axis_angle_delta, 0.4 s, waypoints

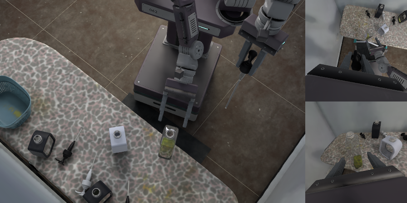R 567 121 858, 85 9 -52, 11 -99 0, 78. L 457 278 1180, 30 -3 -95, -33 -94 -7, 32. Camera 1037 195 2107, -38 -12 -92, -36 93 2

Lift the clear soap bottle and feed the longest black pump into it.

right position: 0.1 0.4 -0.5; rotation: 0.31 -0.82 -0.49 0.9
left position: 0.0 -0.1 0.0; rotation: -0.86 -0.04 -0.50 0.1; gripper: 2.6
